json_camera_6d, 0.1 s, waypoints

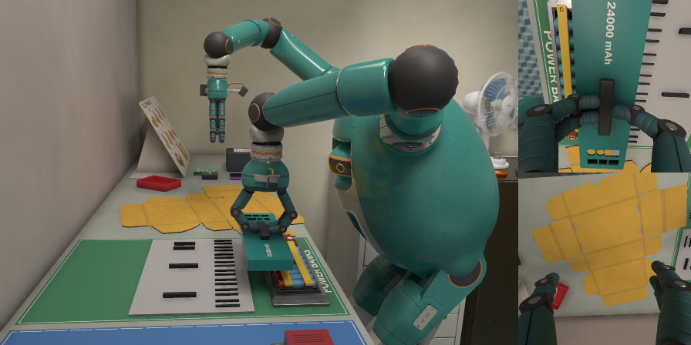R -116 -108 1287, -3 98 22, 10 22 -97, 126, tips 0 -75 146, 12 74 147, -12 74 147. L 8 118 908, -3 98 21, -99 -1 -11, 12, tips 0 16 129, 12 -13 130, -12 -13 130. Base. Camera 386, 3 -98 -22
{"right": {"position": [-0.116, -0.108, 1.287], "rotation": [0.994, 0.004, 0.107, 0.104, 0.217, -0.971], "gripper": 0.126, "thumb": [0.000, -0.075, 0.146], "index": [0.012, 0.074, 0.147], "middle": [-0.012, 0.074, 0.147]}, "left": {"position": [0.008, 0.118, 0.908], "rotation": [0.102, 0.217, -0.971, -0.994, -0.011, -0.107], "gripper": 0.012, "thumb": [0.000, 0.016, 0.129], "index": [0.012, -0.013, 0.130], "middle": [-0.012, -0.013, 0.130]}, "base": [0.000, 0.000, 0.000]}

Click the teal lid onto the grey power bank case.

{"right": {"position": [-0.116, -0.108, 1.287], "rotation": [0.994, 0.004, 0.108, 0.104, 0.218, -0.970], "gripper": 0.126, "thumb": [0.000, -0.075, 0.146], "index": [0.012, 0.074, 0.147], "middle": [-0.012, 0.074, 0.147]}, "left": {"position": [0.008, 0.117, 0.908], "rotation": [0.105, 0.209, -0.972, -0.994, -0.009, -0.109], "gripper": 0.000, "thumb": [0.000, -0.003, 0.116], "index": [0.012, 0.003, 0.120], "middle": [-0.012, 0.004, 0.120]}, "base": [-0.004, 0.000, 0.000]}
